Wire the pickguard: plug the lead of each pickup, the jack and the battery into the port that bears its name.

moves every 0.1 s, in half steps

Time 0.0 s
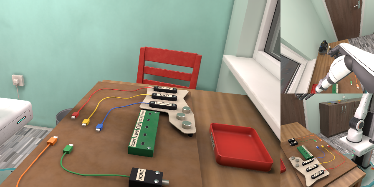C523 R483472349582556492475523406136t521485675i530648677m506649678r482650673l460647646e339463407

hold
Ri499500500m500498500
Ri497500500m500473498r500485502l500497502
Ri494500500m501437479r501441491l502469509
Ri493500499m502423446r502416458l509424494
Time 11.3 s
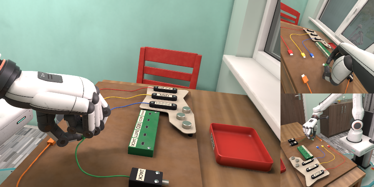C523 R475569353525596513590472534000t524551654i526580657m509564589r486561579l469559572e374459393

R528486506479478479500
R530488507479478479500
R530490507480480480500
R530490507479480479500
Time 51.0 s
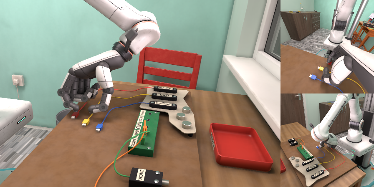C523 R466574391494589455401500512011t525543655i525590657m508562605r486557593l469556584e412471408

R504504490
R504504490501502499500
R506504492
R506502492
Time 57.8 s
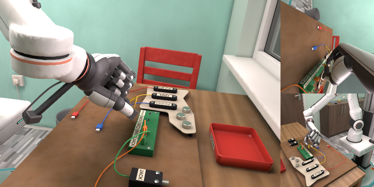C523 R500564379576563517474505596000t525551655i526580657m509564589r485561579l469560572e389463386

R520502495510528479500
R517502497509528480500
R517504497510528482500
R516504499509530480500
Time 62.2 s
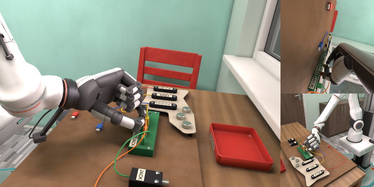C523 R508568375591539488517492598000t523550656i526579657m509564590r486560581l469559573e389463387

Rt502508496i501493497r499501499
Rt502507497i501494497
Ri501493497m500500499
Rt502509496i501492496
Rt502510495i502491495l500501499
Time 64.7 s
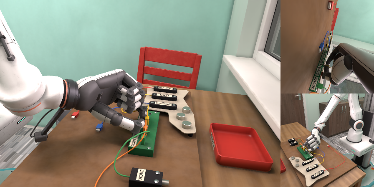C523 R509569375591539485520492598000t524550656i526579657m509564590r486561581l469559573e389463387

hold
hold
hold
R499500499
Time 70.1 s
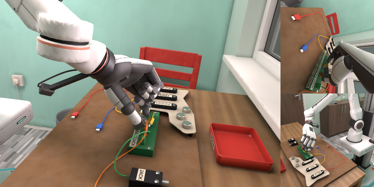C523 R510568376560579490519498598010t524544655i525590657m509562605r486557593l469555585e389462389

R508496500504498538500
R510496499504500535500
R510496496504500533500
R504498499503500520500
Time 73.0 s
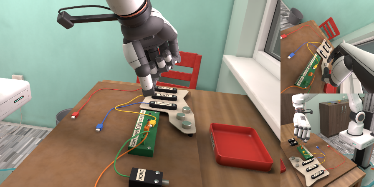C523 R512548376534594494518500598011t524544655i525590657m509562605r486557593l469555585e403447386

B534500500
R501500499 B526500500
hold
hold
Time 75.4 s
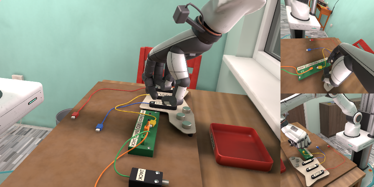C523 R516559381493599487444507582011t524544655i525590657m509562605r486557593l469555585e445469386

R497516511491472517500
R498516510488472517500
R498516510487474515500
R498516510487474515500
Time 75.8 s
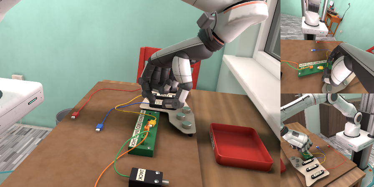C523 R515562383484596477427504568011t524544655i525590657m509562605r486557593l469555585e453478391

R497518508487472515500
R498518507486472514500
R497516506487474513500
R497516503490478510500
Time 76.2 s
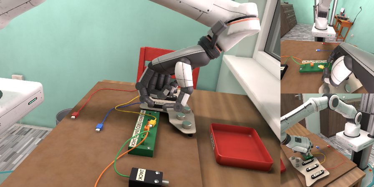C523 R515566384481592465415502553011t524544655i525590657m509562605r486557593l469555585e458486397

R497516500493486507500
hold
R497500500499498501500
R497498500
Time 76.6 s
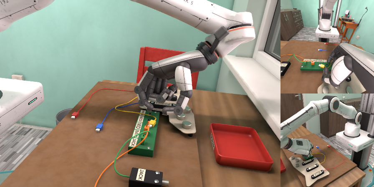C523 R515568384480589459411500545011t524544655i525590657m509562605r486557593l469555585e459488400

hold
hold
R496502496
R493504493501498499500
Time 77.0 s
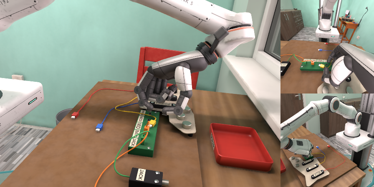C523 R515569384480589459411500545011t524544655i525590657m509562605r486557593l469555585e459488400

R492506491
R493504493500498500500
R493506493500496500500
R493506493
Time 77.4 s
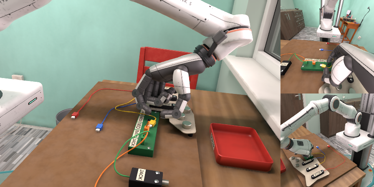C523 R514571383481589459410500543011t524544655i525590657m509562605r486557593l469555585e458487399

R493506493
R493506493500498500500
R493504493500496500500
R493504493
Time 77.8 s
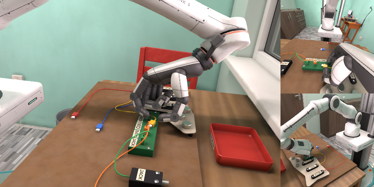C523 R513572381481589458409500541011t524544655i525590657m509562605r486557593l469555585e458486399

R494504494
R497504497
R497504500
R497504500
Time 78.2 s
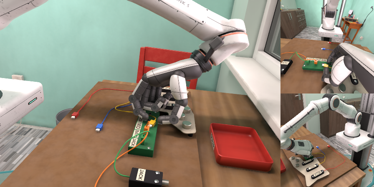C523 R512573381482589458409500541011t524544655i525590657m509562605r486557593l469555585e458485399

R497504500
R499504499
R499504499
R499504499
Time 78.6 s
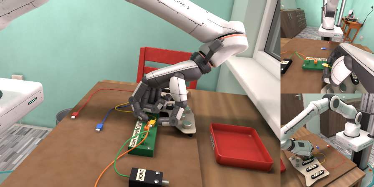C523 R512575381482589458409500541010t524544655i525590657m509562605r486557593l469555585e458486399

R499498499
hold
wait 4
R497498500
hold
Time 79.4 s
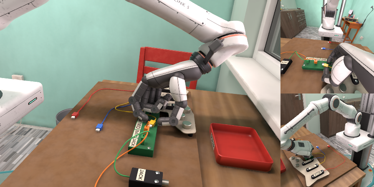C523 R512575381482589458409500541010t524544655i525590657m509562605r486557593l469555585e458486399

hold
R497498500t500503500i500497500
Rt500505500i500495500
R496498499i501495500
Rt500503500i501494500
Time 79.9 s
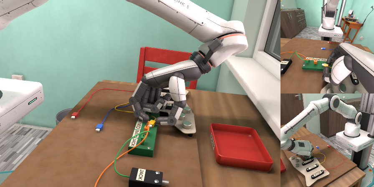C523 R512574381482589458409500541004t524548655i525586657m509562605r486557593l469555585e458485399

Rt500502500i501494500
Rt500502500i500495500
Rt500503500i500494500
Rt500501499i500497498m500500499l501500499
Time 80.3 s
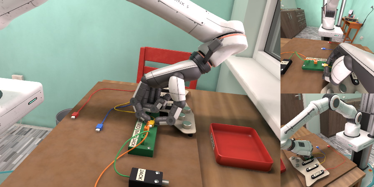C523 R512574381482589458409500541001t524550655i526581658m509562605r486557593l469555585e457485399

Rt501504497i501495496m500500496r500500496l501501496
Rt501507496i501493495m500499495
Rm500500495r500500496l501501496
Rt501508497i501492497m500500495r500500496l501501497
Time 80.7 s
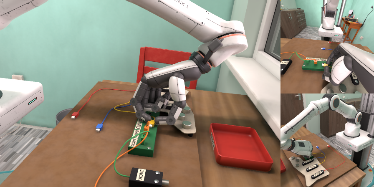C523 R512574381482589458409500541000t524550654i526580656m509561600r486557590l470556581e458485399

Rm500500496r499500496l501501497
Rt501509497m500500496r499501496l500501497
Rm500500496r500501496l500500497
Ri502491495m500500496r500501496l500501497
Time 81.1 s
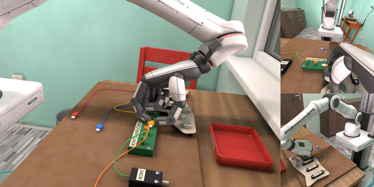C523 R512574381482589458409500541000t524550654i526579657m509562596r486558585l470558577e458485399

Rt501509496m500500496r500501496l500501497
Rm500501496l500501497
Rr499502498l500501498
hold
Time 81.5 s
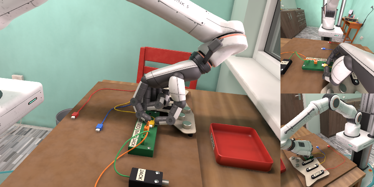C523 R512574381482589458409500541000t524550654i526579657m510563590r486559581l469559573e458485399

R497496500503500500500m500501499r499502499
R497490500510504496500
R497484497517508495500
R496482496523512492500
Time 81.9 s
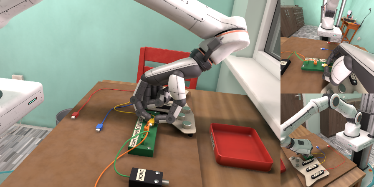C523 R512573381483592465410499543000t524550654i526579657m509564589r485560580l469559573e456483397

R496484496527514488500
R493486496530516485500
R493486496530516485500
R492486494528516486500
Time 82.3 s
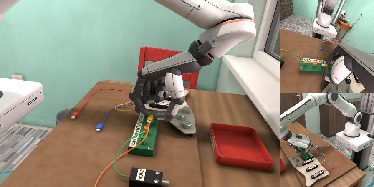C523 R511570381490599487415499553000t524550654i526579657m509564589r485560580l469559573e451476390

R492488497527518485500
R490490496526518483500
R490490496526518483500
R490490496524518482500
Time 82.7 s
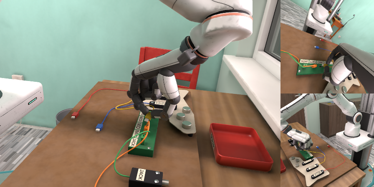C523 R511568381500600505421498562000t524550654i526579657m509564589r485560580l469559573e444468383

R490490496523518480500
R490490496523518480500
R490492496523520480500
R490494496521520479500
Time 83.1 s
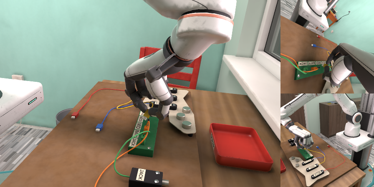C523 R510566381519596522432497573000t524550654i526579657m509564589r485560580l469559573e435461379

R490494498519520479500
R490494498517522478500
R490494498517522478500
R489494497517522478500
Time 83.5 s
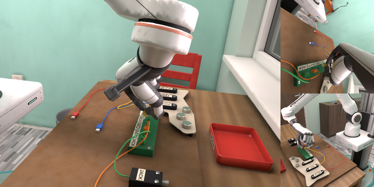C523 R510565381537588529443497582000t524550654i526579657m509564589r485560580l469559573e426455376

R490496498516522479500
R492496497514522478500
R492498497512524478500
R492498497512526478500
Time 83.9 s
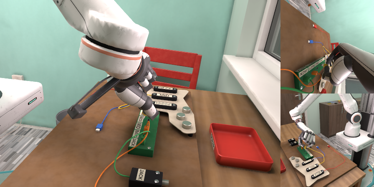C523 R509564380556577530457496590000t524550654i526579657m509564589r485560580l469559573e418451376

R492498500512526478500
R493498498509524477500
R493500498507526479500
R493500498506528480500
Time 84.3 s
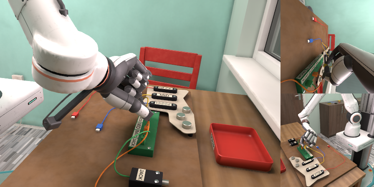C523 R509563378576562521478494597000t524550654i526579657m509564589r485560580l469559573e411448376

R494502500505528479500
R496502499505528479500
R497504497504528482500
R499504499503530483500
